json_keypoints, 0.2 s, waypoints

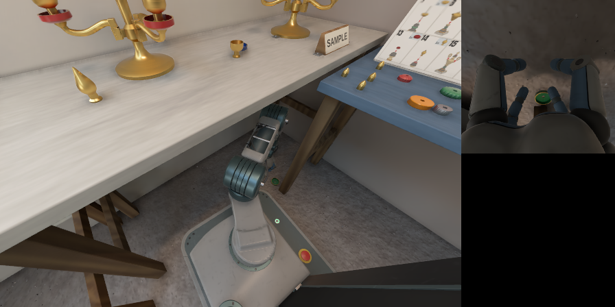R 397 -394 62, 0 0 -100, -56 -83 0, 67, tips 0 -43 157, 44 0 158, 0 43 158, -44 0 158. Base. Head -33 51. Camera 4 122 979, 53 -34 -77, -54 -84 0
{"arm": {"points": [396.5, -393.7, 182.4, 421.4, -357.5, 62.5, 372.1, -429.7, 62.4], "thumb": [0.0, -43.3, 157.4], "index": [43.6, 0.0, 157.7], "middle": [0.0, 43.1, 157.7], "ring": [-43.5, 0.0, 157.7]}, "base": [0.0, 0.0, 0.000], "head": [-0.573, 0.885]}

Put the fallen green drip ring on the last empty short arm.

{"arm": {"points": [382.1, -414.1, 178.9, 408.6, -379.0, 59.0, 356.0, -448.8, 58.7], "thumb": [0.0, -42.9, 157.6], "index": [43.2, 0.0, 157.8], "middle": [0.0, 43.3, 157.7], "ring": [-44.0, 0.0, 157.6]}, "base": [0.2, 0.0, 0.000], "head": [-0.572, 0.885]}
